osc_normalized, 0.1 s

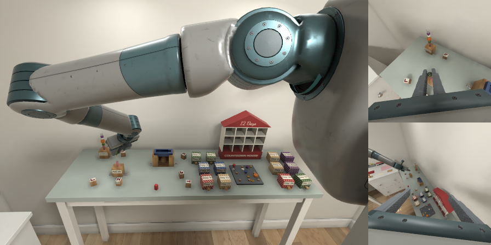R 541 -32 598, 23 72 -65, 91 -40 -13, 128. L 431 725 137, 37 51 -78, 80 -60 0, 15. Base. Camera -265 318 662, 90 11 -43, 13 -99 4

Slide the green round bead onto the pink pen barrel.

[0.000, 0.000, 0.000, 0.000, 0.000, 0.000, -1.00, -0.001, 0.000, -0.016, 0.000, 0.000, 0.000, 0.78, 0.000, 0.000, 0.000]
